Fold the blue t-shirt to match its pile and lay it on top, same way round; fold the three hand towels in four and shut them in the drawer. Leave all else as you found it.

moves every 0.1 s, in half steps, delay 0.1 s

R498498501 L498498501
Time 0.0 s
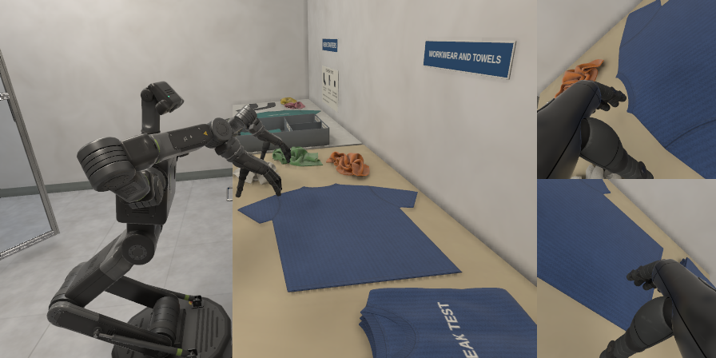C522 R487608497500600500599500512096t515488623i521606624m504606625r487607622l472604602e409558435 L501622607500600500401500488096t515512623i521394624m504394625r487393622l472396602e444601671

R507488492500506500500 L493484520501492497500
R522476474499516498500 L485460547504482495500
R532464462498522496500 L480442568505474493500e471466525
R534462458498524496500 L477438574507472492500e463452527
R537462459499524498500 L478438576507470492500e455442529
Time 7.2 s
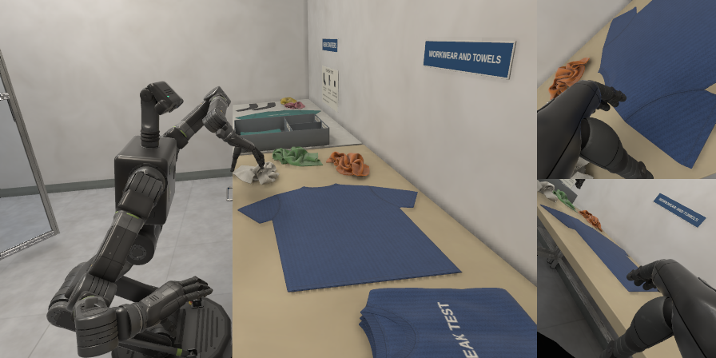C522 R446644416538582544553442562096t515488623i521606624m504606625r487607622l472604602e379648436 L473619583500600500401500488096t515512623i521394624m504394625r487393622l472396602e440563660

hold
R516476512495512507500t500504501i500497501m500496500r500496500l500497502e480486497 L496512497t500497501i500503501m500504500r500504500l500503502
R530458522491522512500t500509501i500491501m500491500r500491500l500493504e469476494 L493524492t500491501i500509501m500509500r500510500l500507504
R540446531488526516500t500511501i500489501m500488500r500488500l500491504e474476494 L492530490t500488501i500511501m500512500r500512500l500509504
R541446530489526513500t500513500i500488500m500488500r500488500l501491504e487480493 L492528490t500488500i500512500m500512500r500512500l501509504
R543446529489528513500t500512500i500489500m500488500r500488500l501492503 L492530489t500489500i500511500m500512500r500512500l501508503
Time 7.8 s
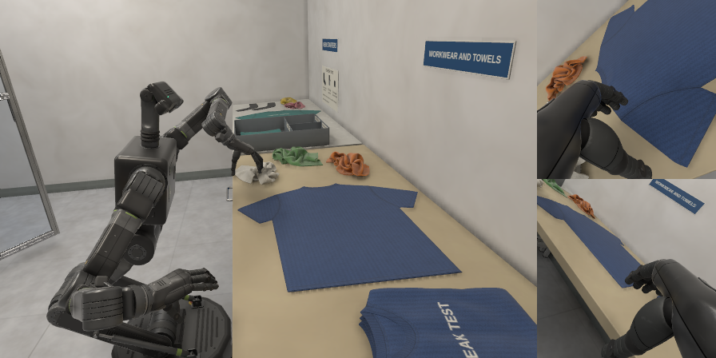C522 R451637420536587533566451557082t515498624i521595626m504596625r488596622l472596606e374643435 L472624582500600500401500488082t515501625i521405626m504404625r488404622l472404606e442565657

R542446527489528513500t500512500i500489500m500488500r500488500l500491502 L491530487t500488500i500511500m500512500r500512500l500509502
R540448528490528515500t500514500i500489500m500488500r500488500l500487501 L493530488t500487500i500511500m500512500r500512500l500513501
R544452531490526515500i500489500m500489500r500489500l500488500e519474480 L494528489t500489500i500511500m500511500r500510500l500512500
R555474538491524516500t500508500i500497500m500498500r500496500l500496500 L496526493t500492500i500504500m500502500r500504500l500505500
R566496546491520516500t500499500i500499500m500499500r500499500l500499500 L498522496t500501500i500501500m500501500r500501500l500502500
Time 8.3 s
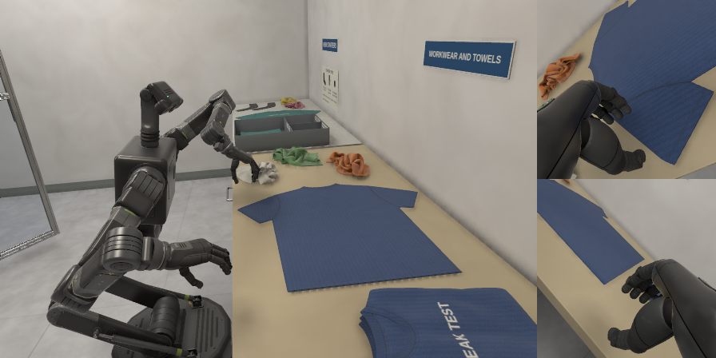C522 R462625426530594516584466543046t515517624i521577626m504577625r488577622l473579609e377636430 L470631578500600500401500488046t515484624i521423626m504423625r488422622l473421609e447567653

R574510551493520517500t500499500i500498500m500499500r500499500l500499500 L499518498t500499500i500502500m500502500r500502500e507502492
R574512553493520517500t501512498i500490499m500494499r500498500 L500518500t500490498i500508499m500505499
R574512553494520519500t500502500i500498500m500498500 L500518500t500498500i500502500m500502500
R576510552494520519500t500508499i500496499m500497499 L500518500t500492499i500504499m500503500
R576512552493520517500t499495500i500503500m500501500 L500518500t500504500i500497500m500500501
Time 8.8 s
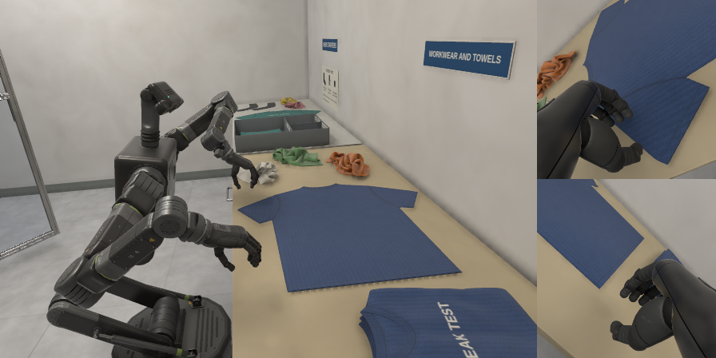C522 R481628438516599507594483528036t516523624i521573625m504575625r488576622l472578609e388624424 L470637577500600500401500488037t515478624i521427625m504425625r488424622l473422609e449569651

R575512550493520517500t500496500i500502500 L500518500t500503500i500498500
R574512551493520517500 L499518498m500499500
R573514549495518516500 L497518499
R562528542497512511500 L497520499
R549544530 L499522498
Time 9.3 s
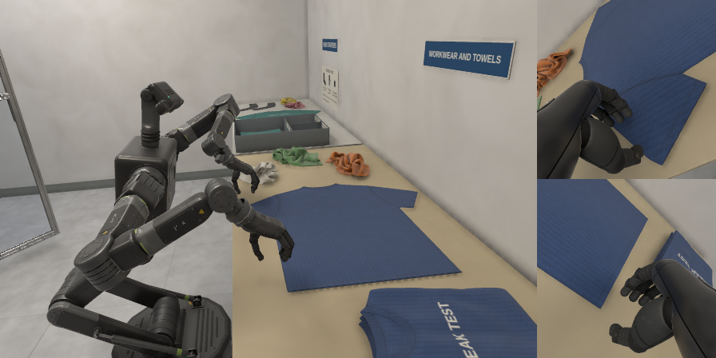C522 R499632450501600500599499513041t515519624i521575625m504575625r488576622l472578609e407608421 L470642577500600500401500488040t515481624i521425625m504425625r488424622l473422609e451572650

R539554522 L498524496
R537554521 L498522496
R537554521 L499522498
R535550522 L499520498e509508488
R522532515 L497512499e505500493
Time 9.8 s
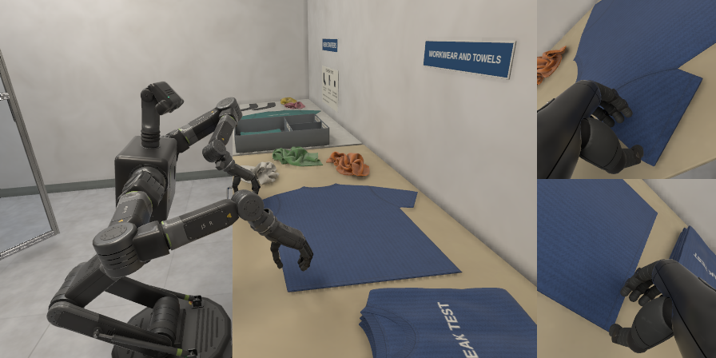C522 R510646456499600500599501512041t515519624i521575625m504575625r488576622l472578609e415603423 L470648576500600500401500488041t515481624i521425625m504425625r488424622l473422609e454575648

R508510507
R498498501 L496498502
hold
hold
hold
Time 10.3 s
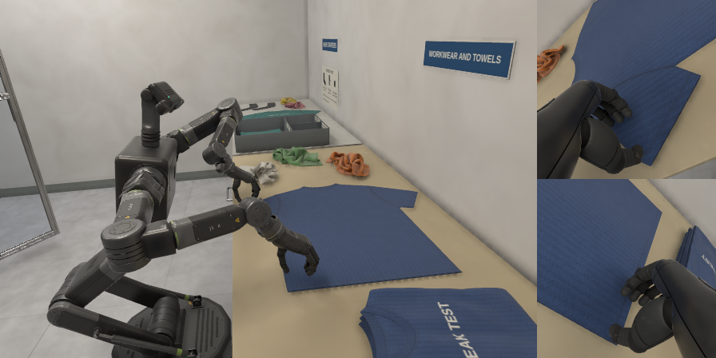C522 R512649457500600500599500512041t515519624i521575625m504575625r488576622l472578609e416602423 L470649576500600500401500488041t515481624i521425625m504425625r488424622l473422609e454575647

hold
R496496502
L496498502
hold
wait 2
R500510500 L496512502
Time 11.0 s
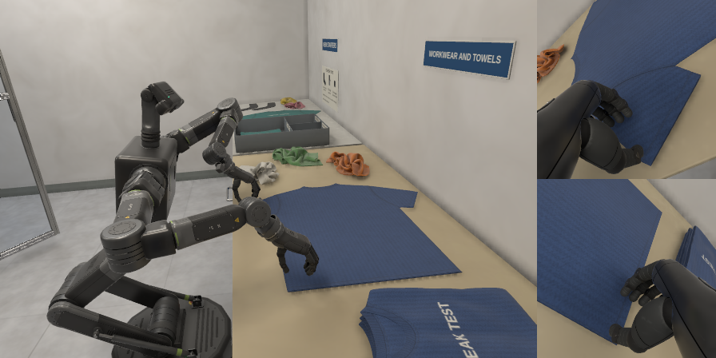C522 R512649457500600500599500512041t515519624i521575625m504575625r488576622l472578609e416602423 L470649576500600500401500488041t515481624i521425625m504425625r488424622l473422609e454575647

R502524499 L493526504
R502532499 L491534505
R503528501 L494530506
R503516501 L496518505
R500506500 L496506502500500500500
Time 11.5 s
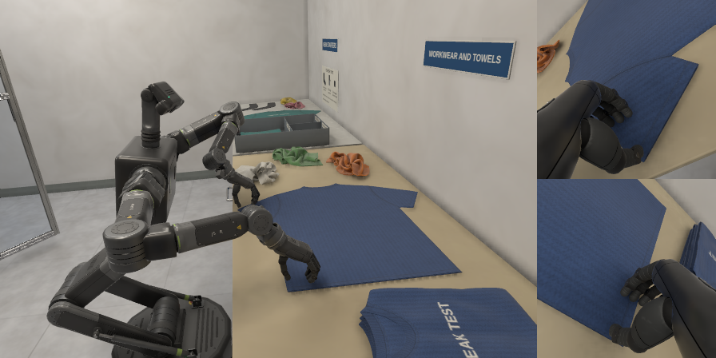C522 R513656457500600500599500512041t515519624i521575625m504575625r488576622l472578609e417602423 L469656576500600500401500488041t515481624i521425625m504425625r488424622l473422609e456580647

hold
hold
hold
R498504501 L499504503
R498508501 L499510503
R496508502 L498510501
